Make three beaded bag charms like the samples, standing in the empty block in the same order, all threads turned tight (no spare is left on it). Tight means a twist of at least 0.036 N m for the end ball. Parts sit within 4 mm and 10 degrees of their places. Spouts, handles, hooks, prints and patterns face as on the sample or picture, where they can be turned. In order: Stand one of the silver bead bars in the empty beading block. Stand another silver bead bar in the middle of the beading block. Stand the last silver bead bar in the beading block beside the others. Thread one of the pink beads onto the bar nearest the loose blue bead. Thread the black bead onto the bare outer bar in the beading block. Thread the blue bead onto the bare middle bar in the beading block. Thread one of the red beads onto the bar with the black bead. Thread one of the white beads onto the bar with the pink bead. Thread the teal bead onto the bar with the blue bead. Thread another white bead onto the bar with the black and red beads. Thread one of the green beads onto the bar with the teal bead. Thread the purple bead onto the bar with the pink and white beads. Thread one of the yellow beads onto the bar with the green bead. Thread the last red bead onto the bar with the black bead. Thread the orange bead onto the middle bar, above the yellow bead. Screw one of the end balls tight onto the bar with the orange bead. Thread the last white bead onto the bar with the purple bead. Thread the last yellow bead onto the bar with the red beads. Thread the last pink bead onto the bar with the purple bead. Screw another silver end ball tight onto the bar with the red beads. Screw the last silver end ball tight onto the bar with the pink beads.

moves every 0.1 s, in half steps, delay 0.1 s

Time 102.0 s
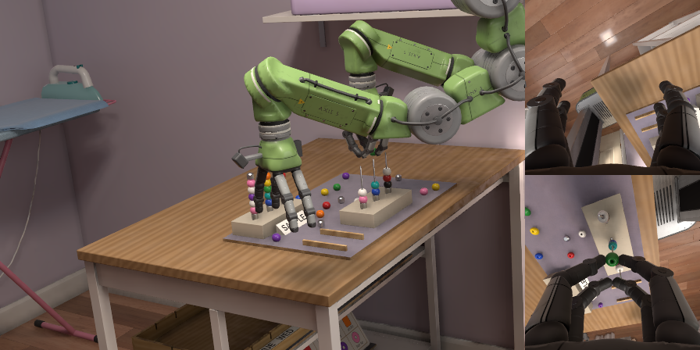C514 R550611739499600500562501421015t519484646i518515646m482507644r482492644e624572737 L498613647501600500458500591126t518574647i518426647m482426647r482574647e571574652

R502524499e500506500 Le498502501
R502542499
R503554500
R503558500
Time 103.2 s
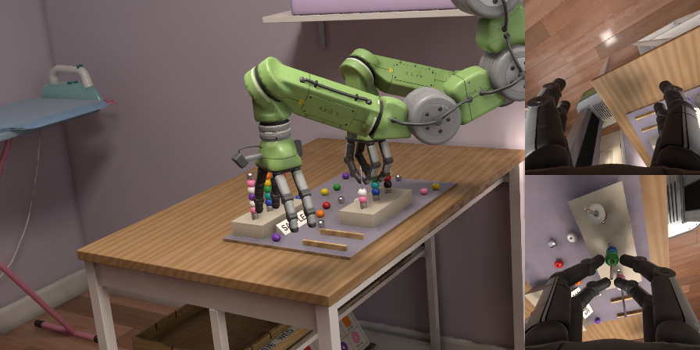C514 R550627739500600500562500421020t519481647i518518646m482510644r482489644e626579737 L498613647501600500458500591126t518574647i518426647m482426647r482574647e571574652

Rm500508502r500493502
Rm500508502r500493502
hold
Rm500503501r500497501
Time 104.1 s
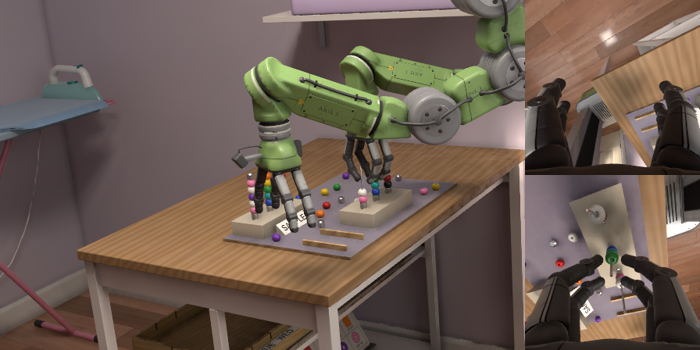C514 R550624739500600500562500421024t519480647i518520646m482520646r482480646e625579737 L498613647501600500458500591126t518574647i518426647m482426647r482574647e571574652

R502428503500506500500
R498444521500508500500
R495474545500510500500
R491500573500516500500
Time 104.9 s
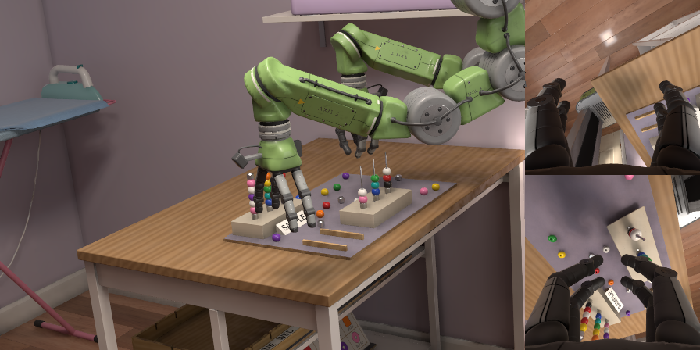C514 R547615761500600499546499411024t519480647i518520646m482520646r482480646e620572744 L498613647501600500458500591126t518574647i518426647m482426647r482574647e571574652

R488528600501524502500
R488530600501524502500
R488530600501524502500
R488532597501524502500
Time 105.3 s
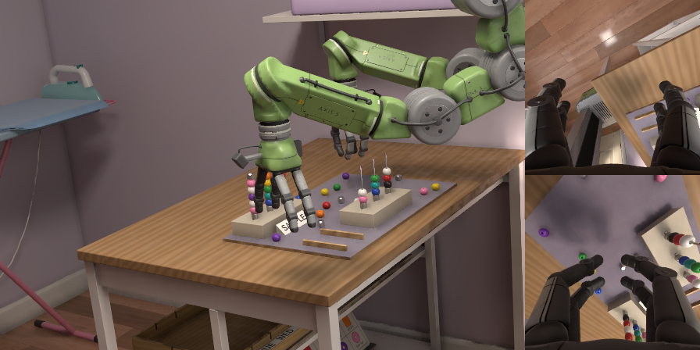C514 R544622782501600499529499404024t519480647i518520646m482520646r482480646e614573752 L498613647501600500458500591126t518574647i518426647m482426647r482574647e571574652

R488534597501524502500
R488536597503522500500
R487538595504520502500
R488544593502516503500
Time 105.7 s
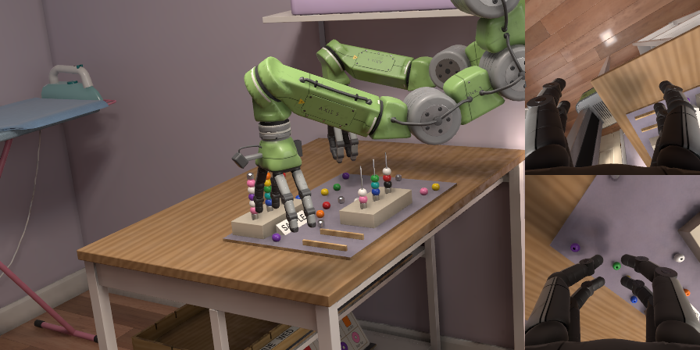C514 R541629803501600499513499401024t519480647i518520646m482520646r482480646e607572763 L498613647501600500458500591126t518574647i518426647m482426647r482574647e571574652

R489546587501512502500
R491542563
R495536538502502503500
R499522516
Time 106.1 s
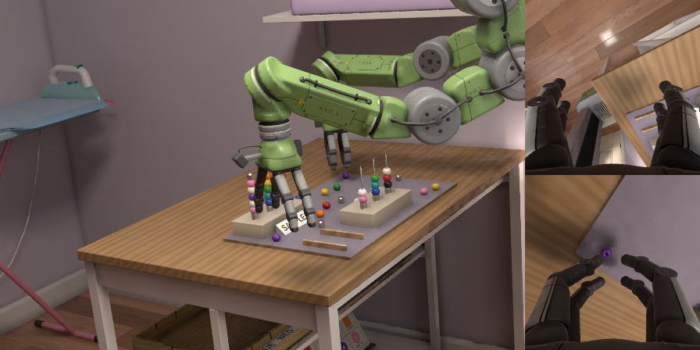C514 R539639819501600499506499400024t519480647i518520646m482520646r482480646e601568774 L498613647501600500458500591126t518574647i518426647m482426647r482574647e571574652

hold
hold
hold
R500512500
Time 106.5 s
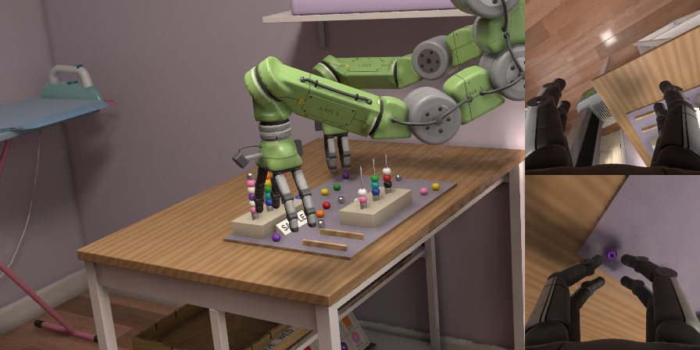C514 R539640820500600500506500400024t519480647i518520646m482520646r482480646e601567775 L498613647501600500458500591126t518574647i518426647m482426647r482574647e571574652

R501526502t500503500i500498500m500497500r500502500
R502530499t500505500i500496500m500495500r500504500
R502526499
R502516499t500503500i500496500m500496500r500504500
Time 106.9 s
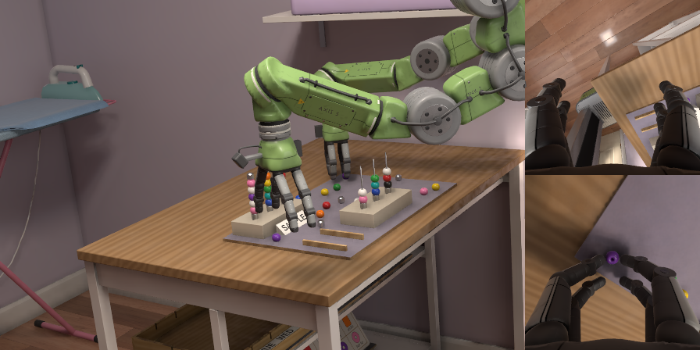C514 R538646820500600500506500400018t519483647i518518646m482517647r482482646e600567776 L498613647501600500458500591126t518574647i518426647m482426647r482574647e571574652

Rt500502499m500497499r500503499
Rt500505498i500492497m500493497r500507497
Rm500493497
Rt500506498i500492497m500494498r500505498
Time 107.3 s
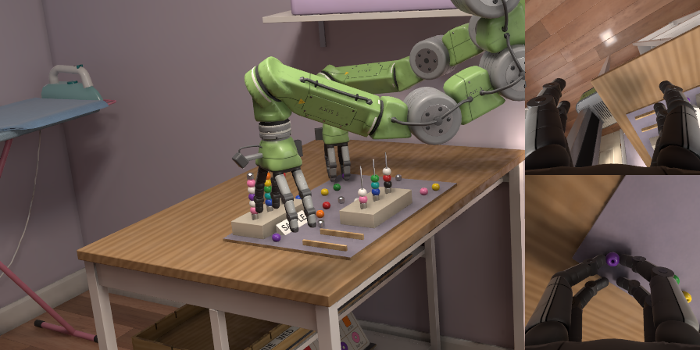C514 R538647820500600500506500400015t519485646i518516646m482512645r482488645e599567776 L498613647501600500458500591126t518574647i518426647m482426647r482574647e571574652

Ri500493498
Rr500501500
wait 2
R504484485
R504466468500498500500
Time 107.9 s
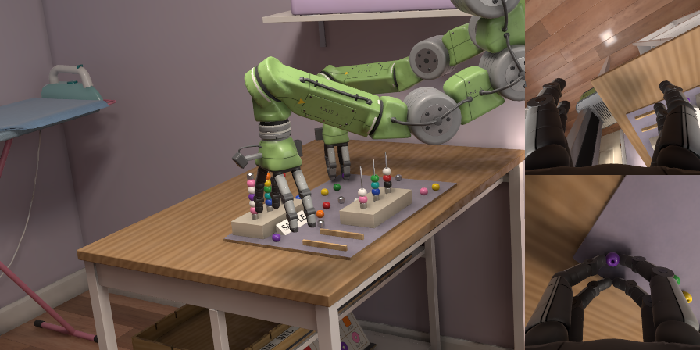C514 R538647821500600500506500400015t519485646i518516646m482507644r482491644e599567776 L498613647501600500458500591126t518574647i518426647m482426647r482574647e571574652

R504450440501494502500
R506444419500490500500
R506444405499484498500
R505446400499478498500
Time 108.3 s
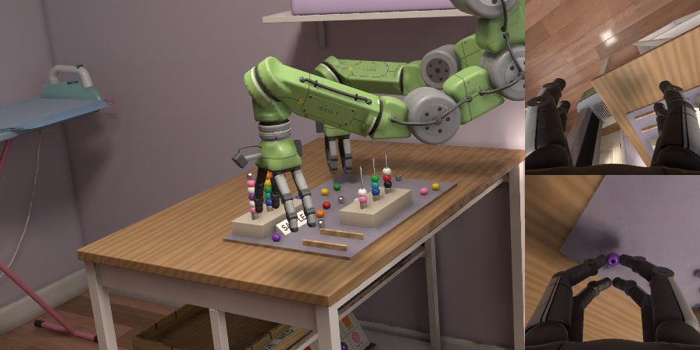C514 R539638809499600501510501400015t519485646i518516646m482507644r482491644e605573767 L498613647501600500458500591126t518574647i518426647m482426647r482574647e571574652

R504452399499474498500
R504456399499472498500
R504456399499470498500
R505458398499470498500
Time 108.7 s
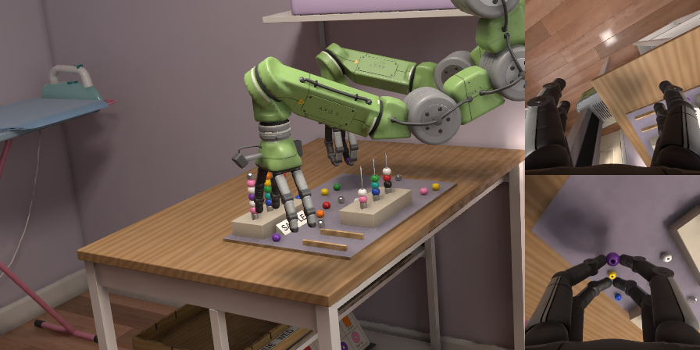C514 R539629791500600501524501403015t519485646i518516646m482507644r482491644e609575756 L498613647501600500458500591126t518574647i518426647m482426647r482574647e571574652

R505460398499472498500
R505460398497472500500
R504462399497472500500
R504464396499472498500
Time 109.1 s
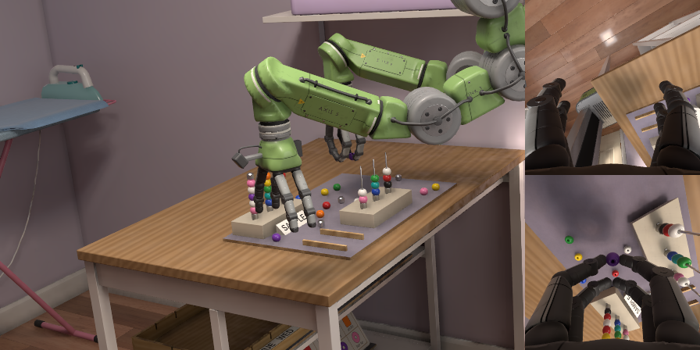C514 R540620767500600501546501411015t519485646i518516646m482507644r482491644e613574747 L498613647501600500458500591126t518574647i518426647m482426647r482574647e571574652

R506466395499472498500
R506468395499474498500
R505474393498480501500
R505480398498486501500
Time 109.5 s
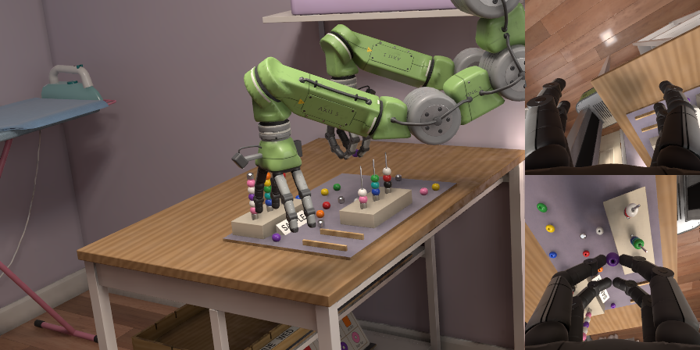C514 R540612745500600501563501422015t519485646i518516646m482507644r482491644e614571739 L498613647501600500458500591126t518574647i518426647m482426647r482574647e571574652

R505494418497492500500
R505506445499496498500
R503508473
hold
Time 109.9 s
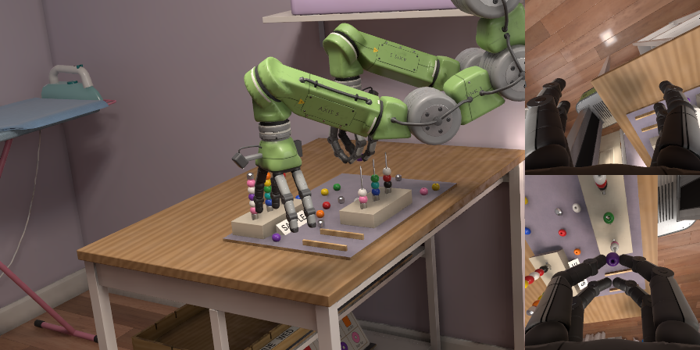C514 R541611728500600501568500427015t519485646i518516646m482507644r482491644e614571733 L498613647501600500458500591126t518574647i518426647m482426647r482574647e571574652

R503500500498500501500
hold
hold
R501508502
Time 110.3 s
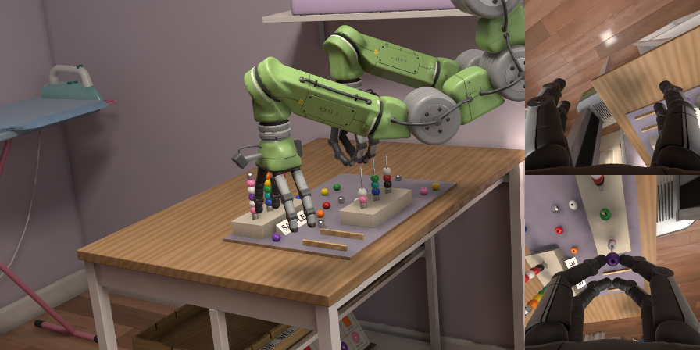C514 R541612727500600500568500427015t519485646i518516646m482507644r482491644e615572733 L498613647501600500458500591126t518574647i518426647m482426647r482574647e571574652

R502522503
R502540503
R502554503
R503558500498500501500
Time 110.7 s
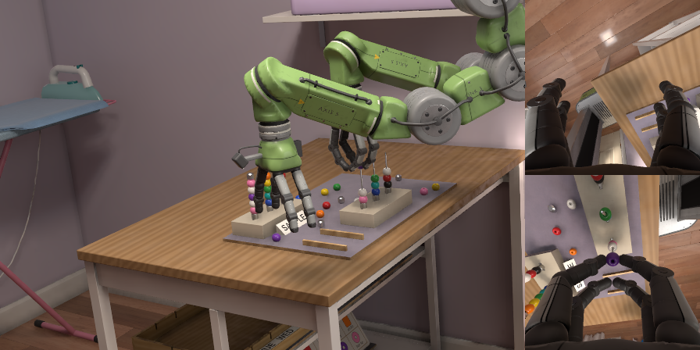C514 R541616727500600500568500427015t519485646i518516646m482507644r482491644e615574733 L498613647501600500458500591126t518574647i518426647m482426647r482574647e571574652

R503552500t500503499i500494498
R503530500t500501500i500498499
R503510500t500499500i500501500m500501500r500499500
R503500500t500499500i500502500m500502500r500498500
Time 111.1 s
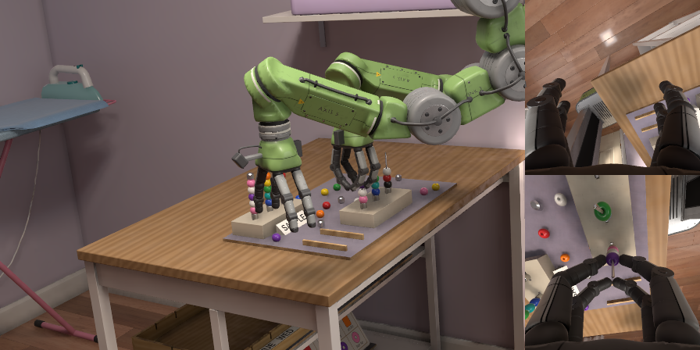C514 R541627727500600500568500427015t519485646i518516646m482507644r482491644e616580734 L498613647501600500458500591126t518574647i518426647m482426647r482574647e571574652

Rt500498500i500502500m500503500r500497500
Rt500498500i500502500m500503500r500497500
Rt500497500i500503500m500505501r500496501
Ri500501500m500508502r500494502
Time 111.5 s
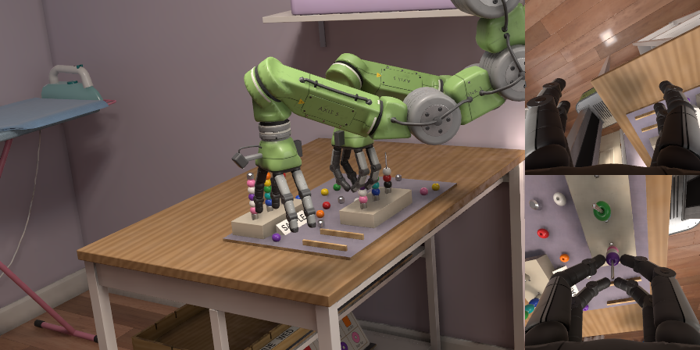C514 R541627727500600500568500427020t519483647i518519646m482510643r482489644e616580734 L498613647501600500458500591126t518574647i518426647m482426647r482574647e571574652

Rt500498500m500508502r500494502
Rm500507502r500494502
hold
hold
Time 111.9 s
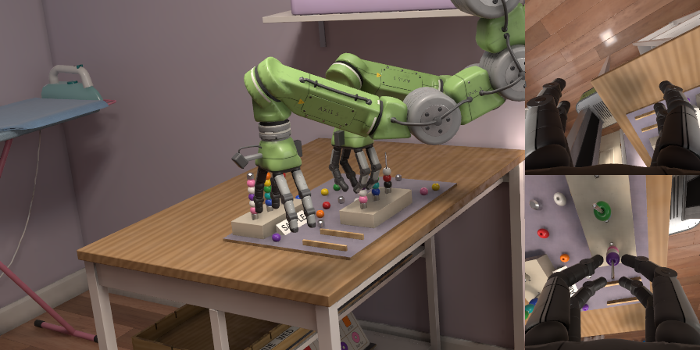C514 R541627727500600500568500427024t519480647i518520646m482518646r482482646e616580734 L498613647501600500458500591126t518574647i518426647m482426647r482574647e571574652

R503478500
R501454502500502500500
R500434507500506500500m500501500
R497428520500508500500
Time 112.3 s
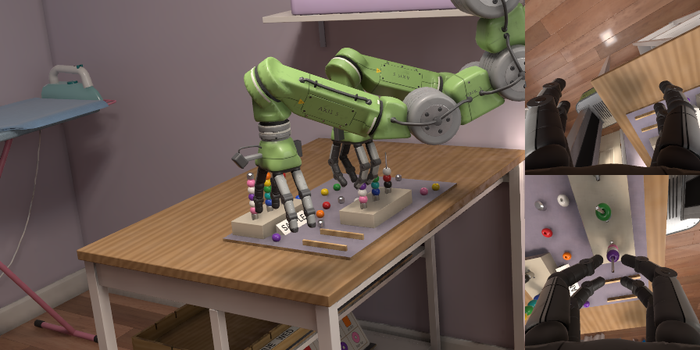C514 R541624727500600500568500427024t519480647i518520646m482519646r482480646e616578734 L498613647501600500458500591126t518574647i518426647m482426647r482574647e571574652

R488444548500514500500
R477470578502518499500
R470494595499522498500
R469512601500524500500
